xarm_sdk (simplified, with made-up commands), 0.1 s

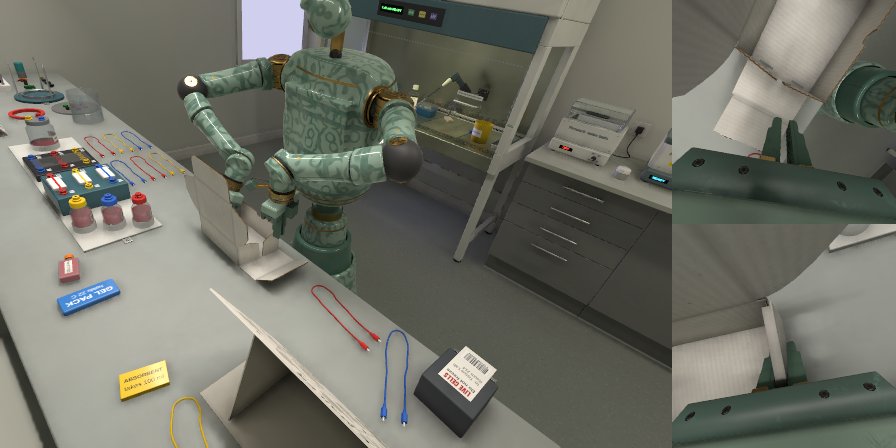R 435 -96 24, 46 -2 -89, -3 -100 1, 10. L 394 169 117, -6 -8 -99, -96 -28 8, 9. Base. Camera 934 787 705, -66 -51 -55, -68 72 13
right.set_servo_cartesian([435.3, -96.4, 24.4, 179.6, -27.4, -1.3])
right.set_gripper_position(75)
left.set_servo_cartesian([394.0, 168.6, 117.0, 175.6, -3.7, -73.4])
left.set_gripper_position(71)
base.move(0.0, 0.0, 0.0)

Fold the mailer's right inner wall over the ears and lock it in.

right.set_servo_cartesian([434.7, -97.1, 15.8, 179.6, -27.3, -1.0])
right.set_gripper_position(61)
left.set_servo_cartesian([395.6, 195.5, 118.3, 168.2, -5.8, -54.8])
left.set_gripper_position(1)
base.move(0.1, 0.0, 0.0)
